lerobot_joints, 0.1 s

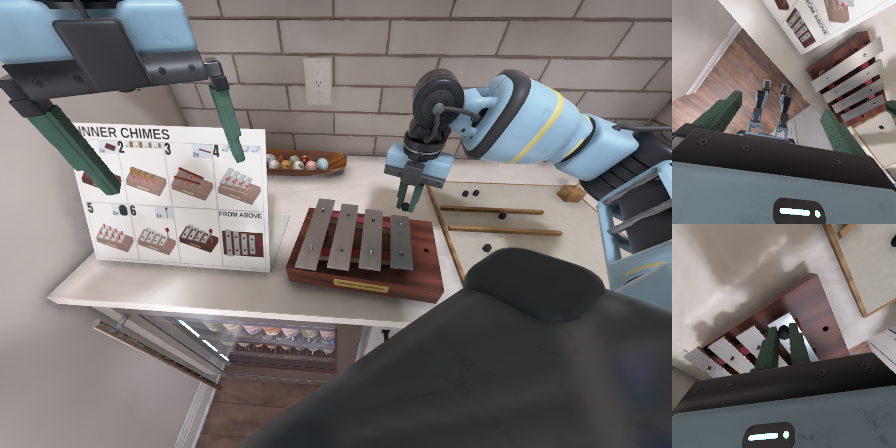R joints 112 72 -76 117 -84 102 -75, 413 -367 124, 0 0 -100, -86 -51 0, 15. L joints 147 9 -88 80 122 -102 75, 433 -6 319, 0 0 -100, 0 -100 0, 110. Torso joints 439. Base. Camera 166 -42 439, 61 -36 -71, -51 -86 0
{"right_j1.pos": 112.3, "right_j2.pos": 72.2, "right_j3.pos": -76.1, "right_j4.pos": 117.4, "right_j5.pos": -83.9, "right_j6.pos": 102.1, "right_j7.pos": -75.2, "right_grip.pos": 14, "left_j1.pos": 146.9, "left_j2.pos": 9.0, "left_j3.pos": -88.2, "left_j4.pos": 79.8, "left_j5.pos": 122.2, "left_j6.pos": -102.0, "left_j7.pos": 74.9, "left_grip.pos": 100, "t1.pos": 439.0, "forward.pos": 0.0, "left.pos": 0.0, "turn_left.pos": 0.0}

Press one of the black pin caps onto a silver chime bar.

{"right_j1.pos": 112.4, "right_j2.pos": 61.4, "right_j3.pos": -75.9, "right_j4.pos": 111.7, "right_j5.pos": -85.4, "right_j6.pos": 102.4, "right_j7.pos": -71.7, "right_grip.pos": 8, "left_j1.pos": 146.8, "left_j2.pos": 9.0, "left_j3.pos": -88.2, "left_j4.pos": 79.8, "left_j5.pos": 122.2, "left_j6.pos": -102.0, "left_j7.pos": 74.9, "left_grip.pos": 100, "t1.pos": 439.0, "forward.pos": 0.0, "left.pos": 0.0, "turn_left.pos": 0.0}
